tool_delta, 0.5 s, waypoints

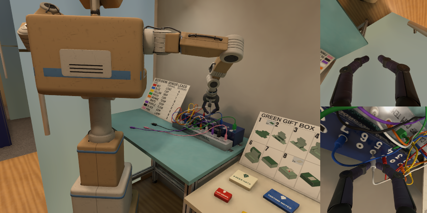R 323 371 1116, 13 90 42, -94 -2 35, 9, tips 0 -14 146, 0 11 146. L -464 221 1188, -9 94 33, -97 -1 -24, 20, tips 0 18 146, 0 -18 147. Base. Camera 1352, 1 29 96, 100 -3 0

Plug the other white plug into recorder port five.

R504500508500500500491t500514494i500479490 L500500500500500500501t500501500i500500499 B500500500
